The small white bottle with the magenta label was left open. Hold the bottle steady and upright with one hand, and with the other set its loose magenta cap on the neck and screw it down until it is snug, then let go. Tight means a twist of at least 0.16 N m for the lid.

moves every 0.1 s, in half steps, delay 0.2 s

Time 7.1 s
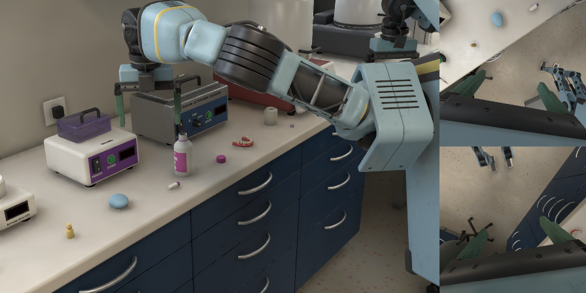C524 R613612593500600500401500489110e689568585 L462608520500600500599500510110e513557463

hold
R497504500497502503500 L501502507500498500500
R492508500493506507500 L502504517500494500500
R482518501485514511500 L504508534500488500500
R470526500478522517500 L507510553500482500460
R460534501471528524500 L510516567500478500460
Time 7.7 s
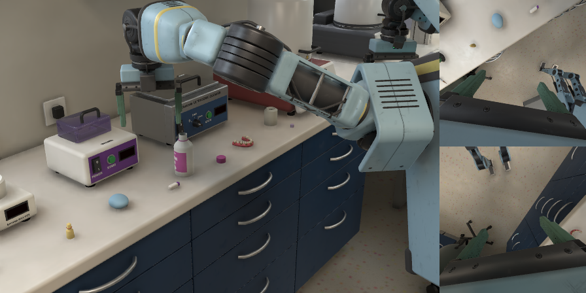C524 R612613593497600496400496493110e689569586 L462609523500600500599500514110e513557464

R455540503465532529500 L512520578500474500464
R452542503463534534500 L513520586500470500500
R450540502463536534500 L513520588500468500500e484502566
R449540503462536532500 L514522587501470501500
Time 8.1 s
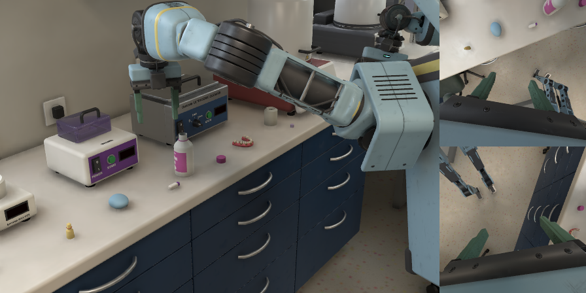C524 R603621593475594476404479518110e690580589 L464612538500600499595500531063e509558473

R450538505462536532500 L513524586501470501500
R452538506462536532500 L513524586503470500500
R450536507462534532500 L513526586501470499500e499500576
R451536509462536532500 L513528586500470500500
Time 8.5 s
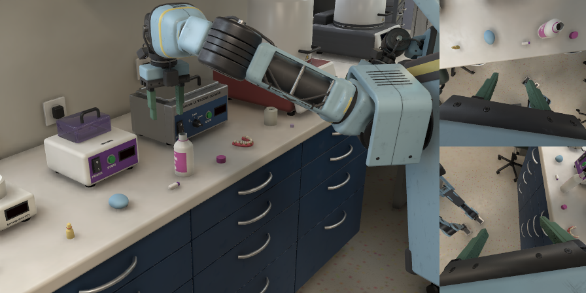C524 R592630593445575462420467551110e694597592 L467617557500600499585500553060e505559489

R451536512463536534500 L513528586501470501500
R451536512463536534500 L512532584501472501500
R453536510462536532500 L510534583503472500500
R455534513462536532500 L512540578503470500500
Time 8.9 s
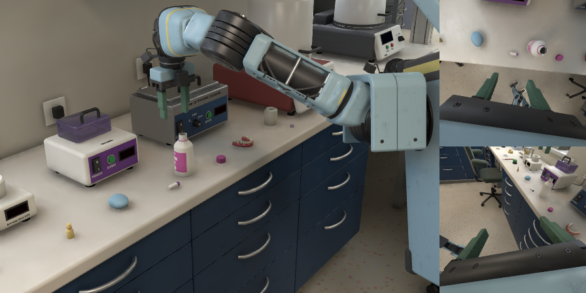C524 R581638596419546463446470579110e697616590 L470624576500600499570500571060e506559507

R455536516462536532500 L511544574501470501500
R460534515466532531500 L510548564501472501500
R467528514472528526500 L507548550501476501500
R474522510476524519500 L504540534501482501500
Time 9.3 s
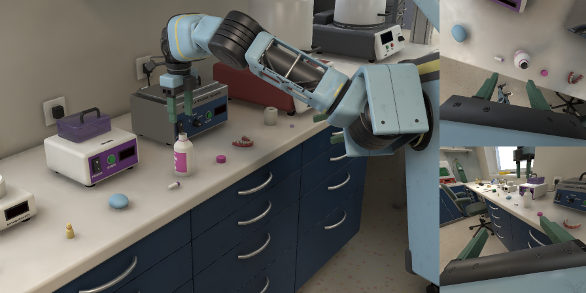C524 R571646599404516478476486596110e695637582 L473633593500600499552500585060e509563525

R481514506484516515500 L502528520501488501500
R490508504491508508500 L501514510
L500506503501498499500
R500500500
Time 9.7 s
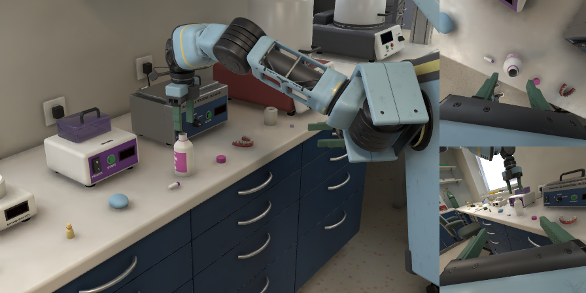C524 R566650601400500492492500600110e690650572 L474641599500600500541500591060e512568534

hold
L500500500500500500478
L497504500
L494514500
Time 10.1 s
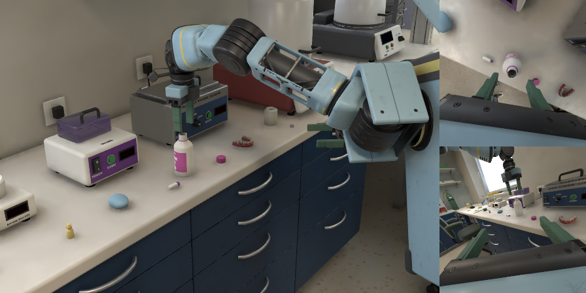C524 R565650601400500492492500600110e689651571 L473642599500600500541500591059e512569535

L494524500
L494528500e501510510
L496528501
L499524501
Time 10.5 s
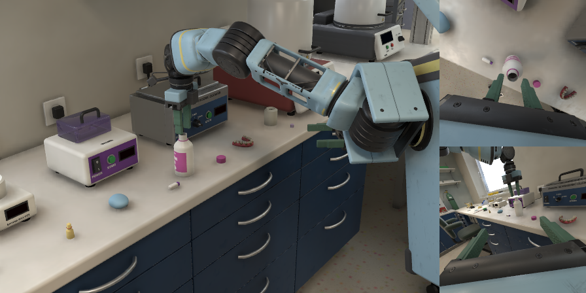C524 R565650601400500492492500600110e689651571 L472645599500600500540500591038e511571535

L500520500
L500514500
L500510500
hold
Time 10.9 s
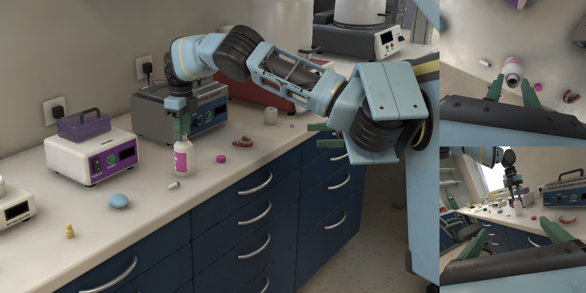C524 R565650601400500492492500600110e689651571 L472650599500600500541500591038e511573537

hold
L500500500500500500481
hold
hold
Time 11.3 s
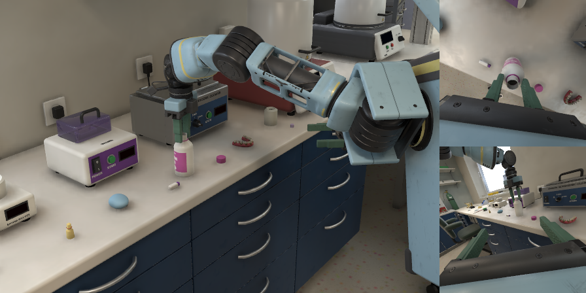C524 R565650601400500492492500600110e689651571 L472651600500600500541500591037e511573537

hold
L500502500
L500502500500500500495
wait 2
L500494500
L501482499
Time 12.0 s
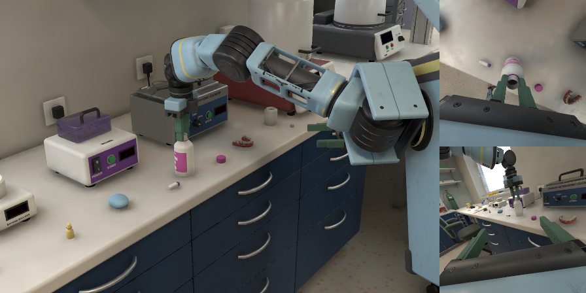C524 R565650601400500492492500600110e689651571 L472651600500600500541500591023e511573537

L511462501
L527450500
R500500500 L552452498
R497500500500500500480 L575464497500502500500
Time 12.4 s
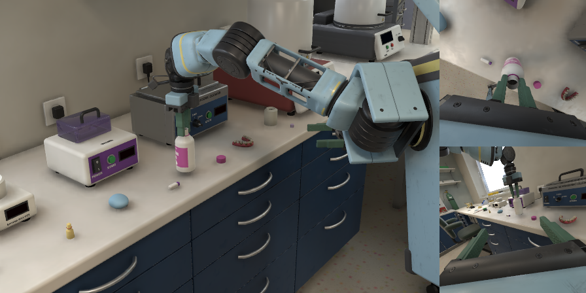C524 R565650601400500492492500600110e689651571 L474645600500600500541500591023e511571536

R489500499 L589480497500504500500
R480500499 L598492498500506500500
R473498497 L601500498499508499500e509472486
R468498497 L599500499499508499500e506482489
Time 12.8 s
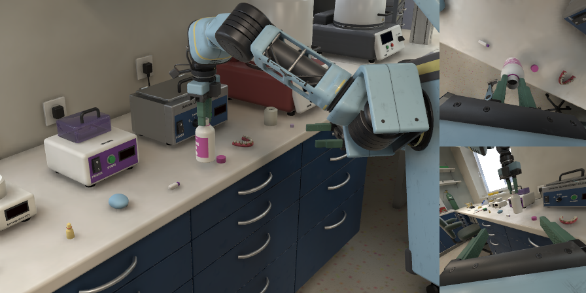C524 R564650601400500492492500600110e688650571 L491639599500600501542500591023e513560530

R465498497 L600500501499506499500e509484495
R468498497 L599502499499506499500e506492500
R470498497 L600502501500508500500e507492505
R472500499 L600504501501508499500e507498510
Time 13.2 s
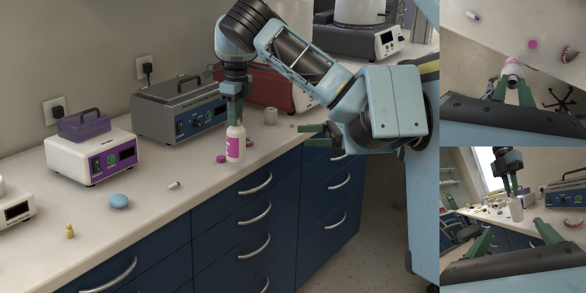C524 R557650600400500492492500600090e681649570 L513639599500600500547500588023e515555528

R476500497 L602502502501508499500e506504516
R485500498 L600504501499506499500e509506522
L596502502499506499500e510508526
L592502503500506500500e510512529
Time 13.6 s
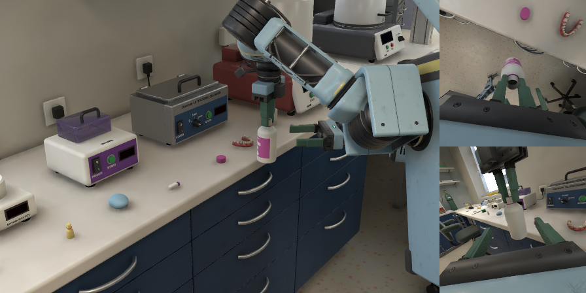C524 R551650599400500492492500600090e675647569 L536640599499600500552500585023e517554530

L576500504501504499500e509514527
L559500503500504497500e507512523
L538500503e503512516
R500502500 L521500502e501510510
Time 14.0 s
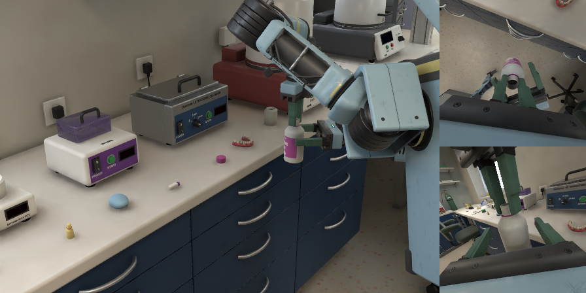C524 R551649599400500492492500600090e674647568 L554640599500600500556500583023e520556536

L508500500e498506504
hold
hold
hold
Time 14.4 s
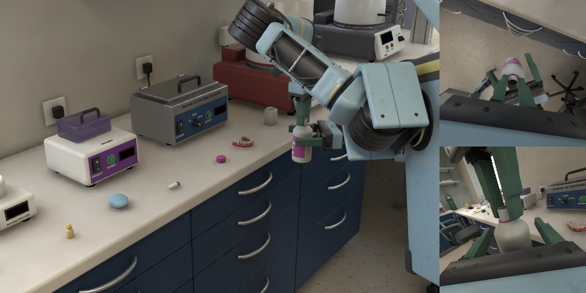C524 R551649599400500492492500600090e674647568 L558640600500600500556500583023e520558539

hold
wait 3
R500500503500500500460
hold
hold
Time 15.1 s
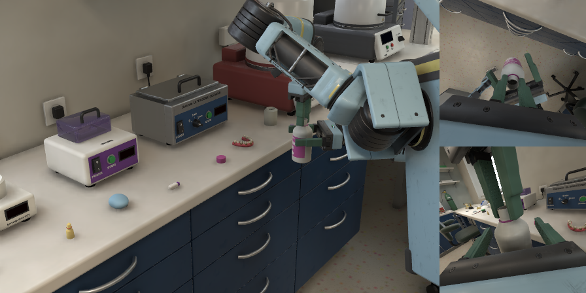C524 R551650599400500492492500600090e674647568 L558640600500600500556500583023e520558539

hold
hold
hold
R500500500500500500495
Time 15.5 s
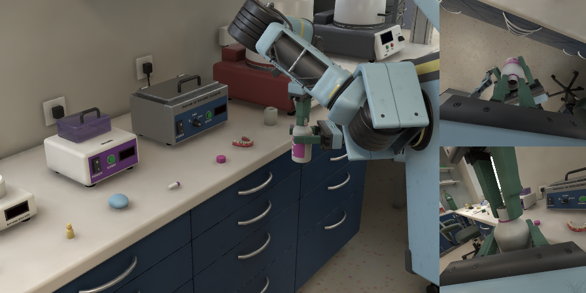C524 R551650600400500492492500600055e673647568 L558640600500600500556500583023e520558538

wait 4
L500500500500500500513
hold
hold
hold
L500494500500498500524
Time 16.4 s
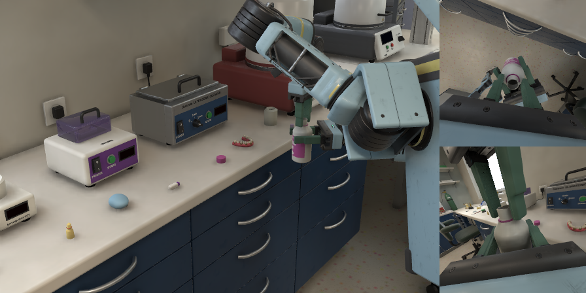C524 R551650600400500492492500600055e673647568 L558640600500600500556500583036e520558538

L496486501
L484478506500496500500
L463472512500492500500
L438476521500488500500
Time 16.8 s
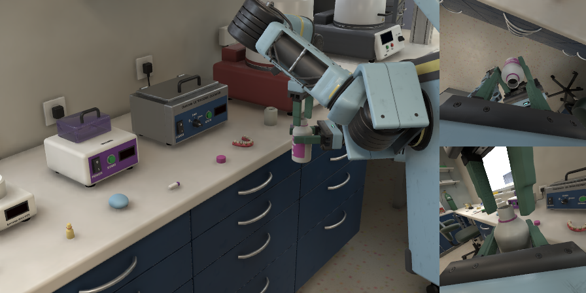C524 R551650600400500492492500600055e673647568 L557638600500600500555500583060e520557538

L418488529500482500500
L406502534500480500500
L404514534499482501500
L405524532499482501500
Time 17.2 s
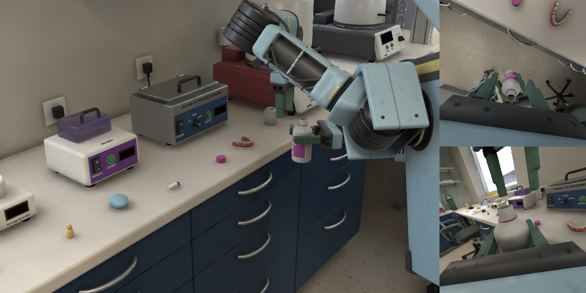C524 R551650600400500492492500600055e673647568 L543634605501600500546500589060e517558535

L406530534501480501500
L411538532501480501500
L416548530501482501500
L424560529501482501500
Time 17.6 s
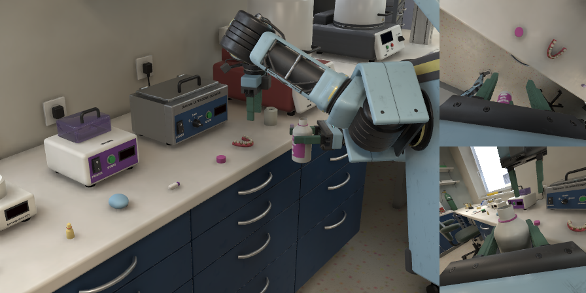C524 R551650600400500492492500600055e674647568 L522639613500600500532500595060e515564538

L431572525501480501500
L445580520500480500500
L461584514500482500500
L477574510501486501500
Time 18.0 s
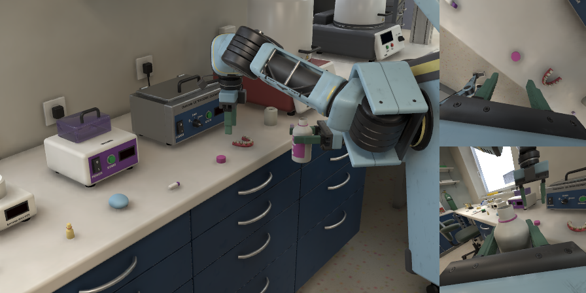C524 R551650600400500492492500600055e674647568 L505654618500600500518500598060e516574545

L488554505501490501500
L496530501501494501500
L499512501
hold
